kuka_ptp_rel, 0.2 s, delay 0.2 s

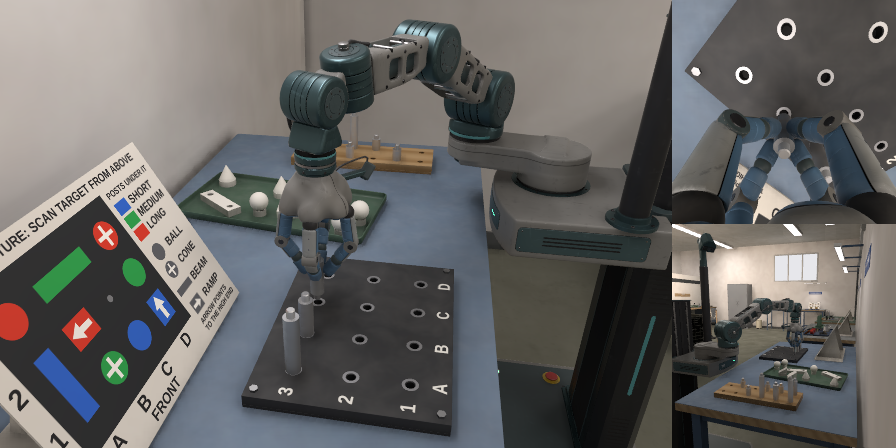R joints 11 -73 54 47 -1 79 -29, 466 431 92, 0 0 -100, -3 100 0, 16, tips 0 -17 157, 17 0 158, 0 18 157, -18 0 157. Torso joints 582. Base. Camera 296 1174 571, 16 -87 -47, -98 -19 0

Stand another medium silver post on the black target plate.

PTP_REL {A1 0.23, A2 -0.17, A3 0.43, A4 0.30, A5 0.07, A6 -0.72, A7 -0.13}
GRIP(1.2)
